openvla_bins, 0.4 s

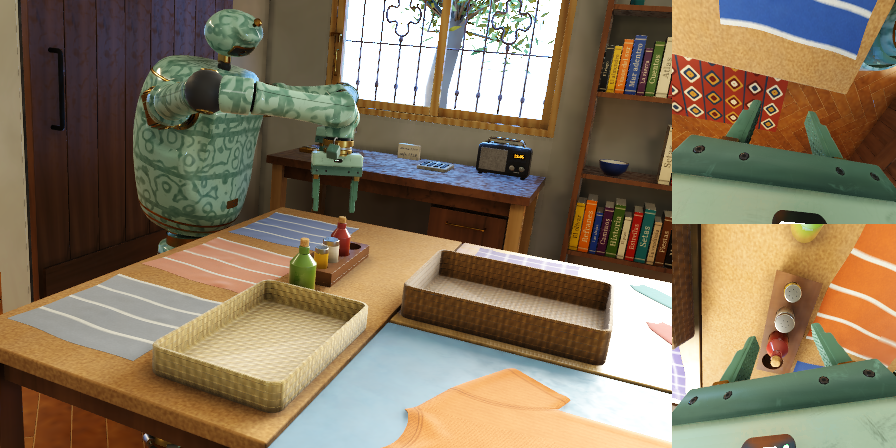R -5 -40 1435, -7 97 22, -99 -4 -12, 71. L -12 -178 1976, -9 96 27, -91 -19 37, 60. Base. Camera 505, 8 -96 -26

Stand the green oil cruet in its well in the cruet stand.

111 99 58 116 127 127 177 128 128 128 128 128 128 139 128 128 128
